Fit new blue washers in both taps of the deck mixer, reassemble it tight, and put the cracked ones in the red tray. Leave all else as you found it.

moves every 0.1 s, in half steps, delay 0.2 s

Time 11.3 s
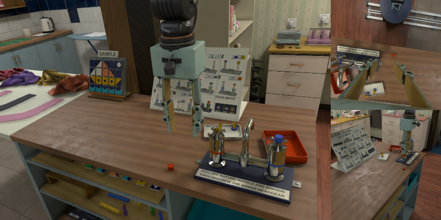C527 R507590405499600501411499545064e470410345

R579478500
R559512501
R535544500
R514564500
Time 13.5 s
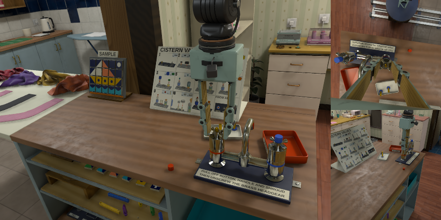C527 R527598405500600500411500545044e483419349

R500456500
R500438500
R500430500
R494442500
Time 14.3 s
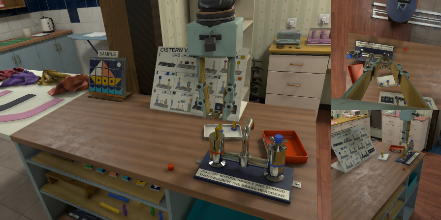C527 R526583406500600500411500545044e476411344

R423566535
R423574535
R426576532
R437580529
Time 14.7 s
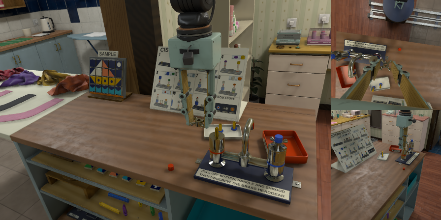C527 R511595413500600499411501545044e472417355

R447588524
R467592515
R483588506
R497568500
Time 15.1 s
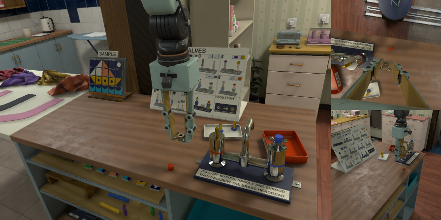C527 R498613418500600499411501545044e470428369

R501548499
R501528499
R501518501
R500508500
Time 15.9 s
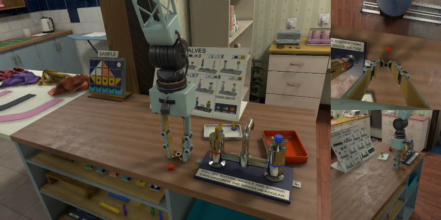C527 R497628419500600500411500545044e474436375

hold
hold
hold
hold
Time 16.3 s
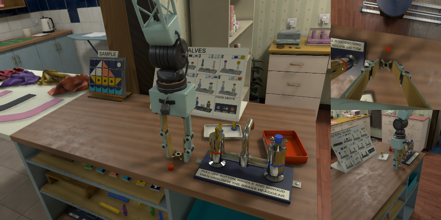C527 R497628419500600500411500545063e474436375

R500492500
R500478500
R501454499
R501430499
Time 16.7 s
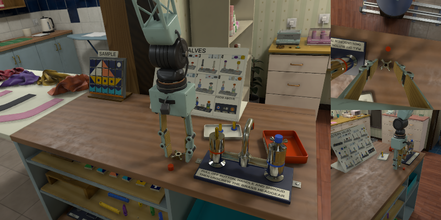C527 R497626419500600500411500545063e473435374

R508412497
R519404491
R538408483
R557412474
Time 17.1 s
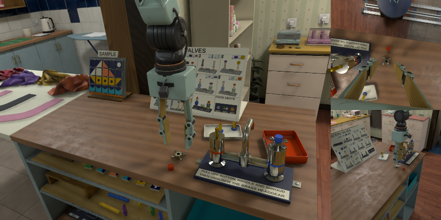C527 R499609418500600501411500545063e469423364

R570420469
R577424465
R578432463
R581444463
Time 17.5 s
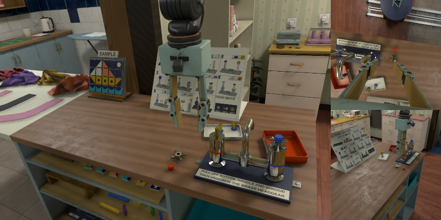C527 R512592412500600501411499545063e472414350

R571470468
R549502477
R528538488
R511570497
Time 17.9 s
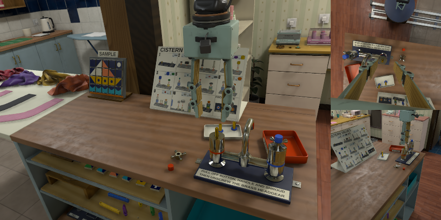C527 R526584405499600501411498545063e478412343

R503582500
R500578500
R500558500
R500538500
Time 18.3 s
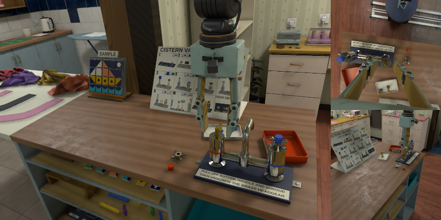C527 R527599405499600500411499545063e484420350

R500522500
hold
R500500500
hold
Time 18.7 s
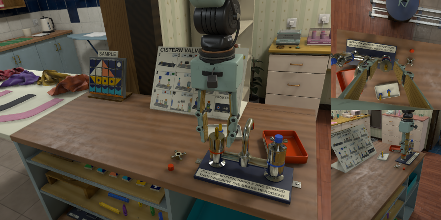C527 R527605405500600500411500545063e486423353

R500500500500500500472
hold
hold
hold
hold
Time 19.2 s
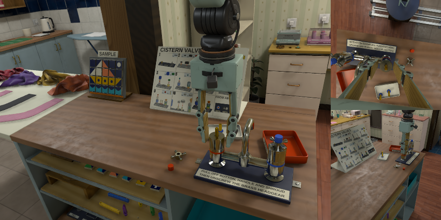C527 R527605405500600500411500545048e486423353

hold
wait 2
R500488500
R500474500
R499452499
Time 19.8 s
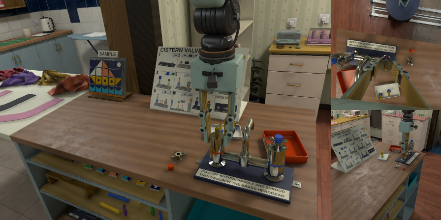C527 R528604405500600500411500545045e486423352

R500434500
R500416500
R499408501
R496424507
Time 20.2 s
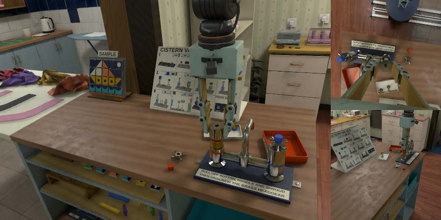C527 R527591405500600501411500545045e481415346

R488448516
R472494536
R457530555
R450560568
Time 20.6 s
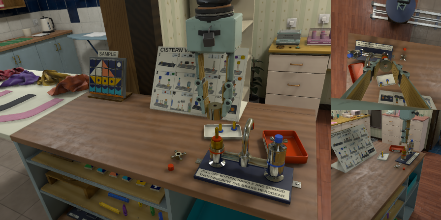C527 R524580408500600500411499545045e475410343

R447572568
R447576568
R449578567
R451584561
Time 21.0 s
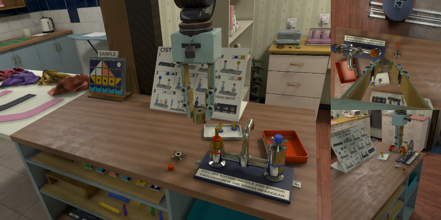C527 R514594422500600499411501545045e473420358

R458590551
R473594535
R485592519
R495574506
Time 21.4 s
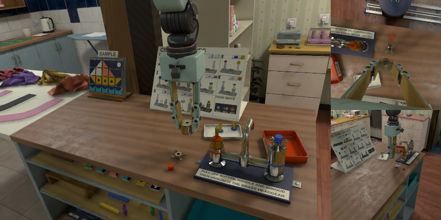C527 R505612433500600498411501545045e472433372

R499552501
R501530499
R501520499
hold
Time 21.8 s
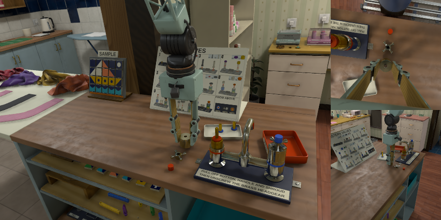C527 R505624434500600500411500545045e475440377

hold
hold
R500502500500500500519
hold
hold
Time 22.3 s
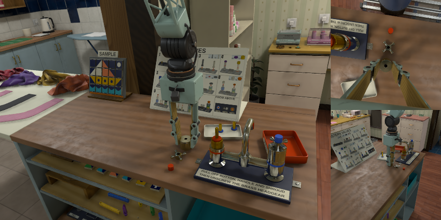C527 R505625434500600500411500545045e475441378

hold
hold
hold
R500490500
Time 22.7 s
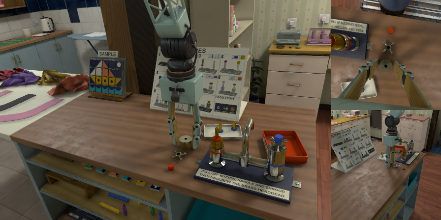C527 R505625434500600500411500545064e475441378

R500476500
R501452499500504500487
R503426497500510500500
R505404494500526500500
R508398488499548501500
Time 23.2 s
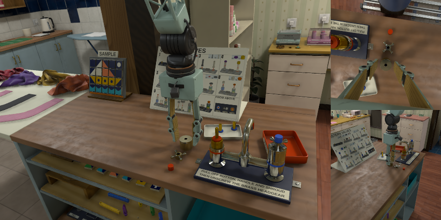C527 R505619434500600501412500547062e473435373

R515398481499566501500
R520396475499578501500
R524404468499584501500
R528422464497586500500
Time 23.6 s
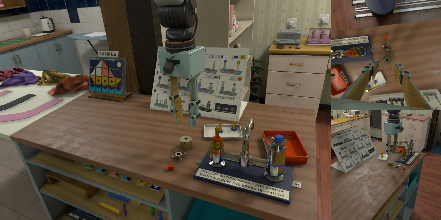C527 R507597431500600501435499576051e469421361

R534448458496586502500
R535472456497586503500
R537492455499586501500
R535500453497586500500
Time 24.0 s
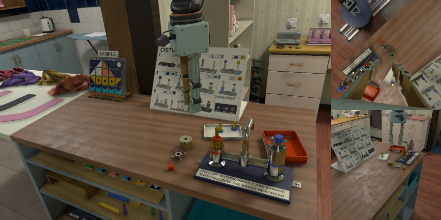C527 R513582423500600501492499600051e470413351

R534500455497586500500
R534500458497586500500
R531502461499586499500
R528500464499584499500
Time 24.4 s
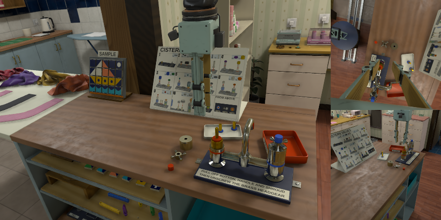C527 R521582413499600501552500585051e474412346

R522508471499584499500
R518524478497586500500
R511548485499586499500
R507576493500584500500
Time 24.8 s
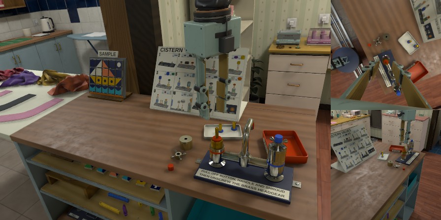C527 R526583406500600501592500539051e478412344

R501586496500582500500
R501584499500576500500
R500564500500560497500
R500542500500538497500
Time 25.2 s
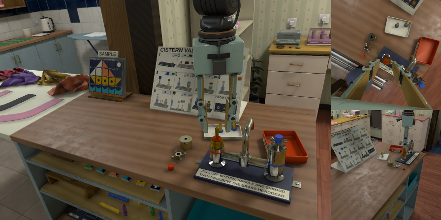C527 R527598405499600500598501479051e485421351

R500522500501518499472
R500508500501506499500
hold
hold
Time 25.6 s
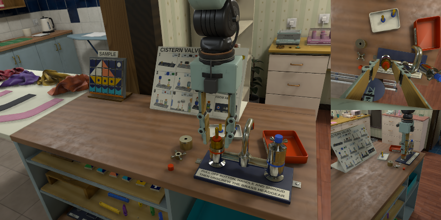C527 R527607405500600500589500455051e486424353

hold
hold
hold
hold
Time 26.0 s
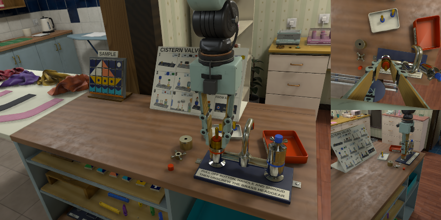C527 R527607405500600500589500455035e486424353

R500498500500484500500
R500498500500464500500
R500498500500440500500
R500498500500422500500
R500498500500412500500
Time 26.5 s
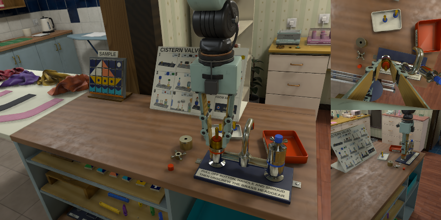C527 R527607405500600500595500469035e486424353

R500498500500412500500
R500498500500414500500
R500498500500416500500
R500498500500416500500
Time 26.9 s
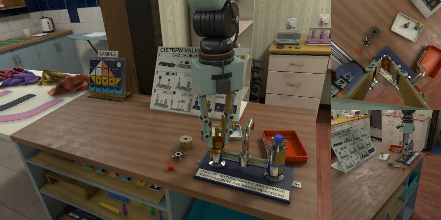C527 R527607405500600500595500531035e486424353

R500498500500416500500
R499498499500416500500
R499498499500416500500
R499498499500414500500
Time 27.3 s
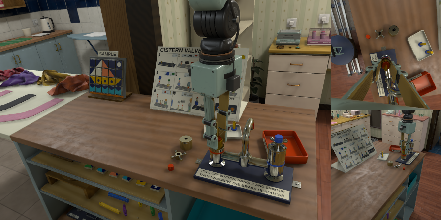C527 R527607405500600500560500580035e487424353

R499498499500414500500
R499498499500416500500
R499498499500416500500
R499498499500416500500
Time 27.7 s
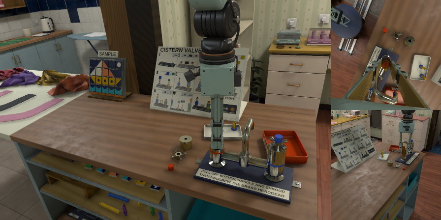C527 R528607405500600500502500600035e487424353

R499498499500416500500
R499498499500416500500
R499498499500416500500
R499498499500416500500
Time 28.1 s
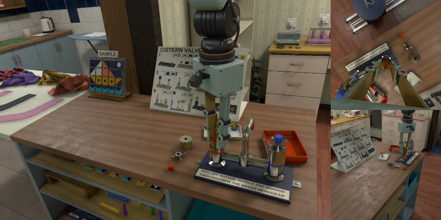C527 R527607405500600500444500583035e487424353

R500498497501414499500
R500498497501414499500
R500498497500416500500
R500500497497416500500
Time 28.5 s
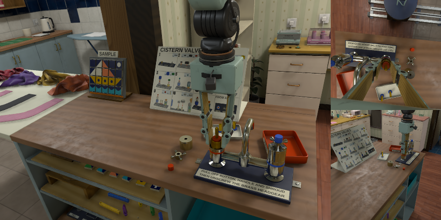C527 R527606405500600501406500535035e486424353

R500500497499416499500
R500500497500416500500
R500500497500414500500
R500500497500414500500
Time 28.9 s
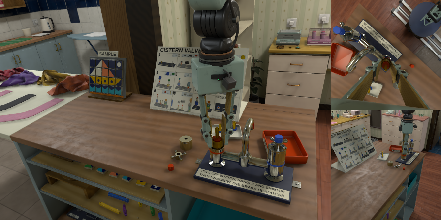C527 R527606405500600501403500474035e487424353

R500500497500416500500
R500500497500416500500
R500500497500416500500
R500500497501416499500
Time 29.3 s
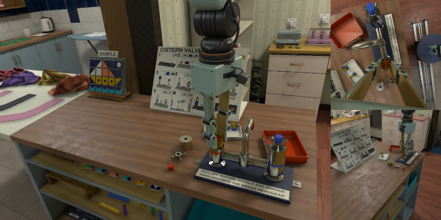C527 R527606405499600500436500423035e487424353

R500500497501416499500
R501500499501416499500
R501500499501416499500
R501500499501416499500
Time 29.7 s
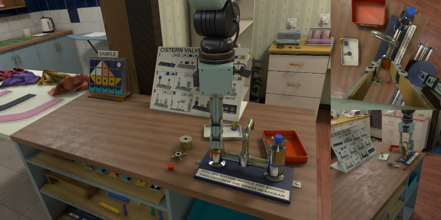C527 R527606405499600500493500400035e486424353

R501500499501418499500
R501496499501432499500
R501494499500452500500
R501492499500476500500
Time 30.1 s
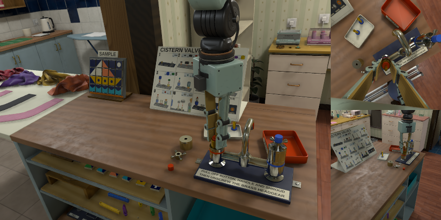C527 R527606405500600500550500414035e486424353

hold
hold
R501492499500500500510
hold
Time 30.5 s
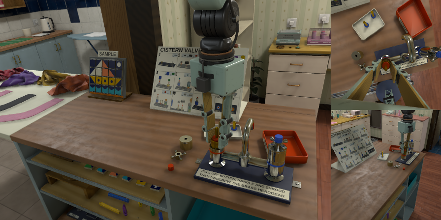C527 R527606405500600500563500423035e486424353

hold
hold
R499502501500504500500
R500504500500516500500
